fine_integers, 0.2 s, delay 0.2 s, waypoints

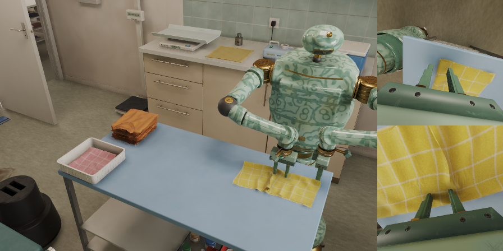R 385 -20 14, 0 0 -100, 0 -100 0, 40. L 358 140 46, -1 -1 -100, 100 0 -1, 34. Base. Camera 1611 196 1001, -74 -42 -52, -49 87 -2
38465,-2015,1354,-31411,27,41,4014,35814,14004,4621,22166,22233,-181,3400,0,0,0

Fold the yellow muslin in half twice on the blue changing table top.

39609,-1960,1152,-31404,-102,10,4014,35827,14074,4597,22175,22232,-189,3400,7,-44,0
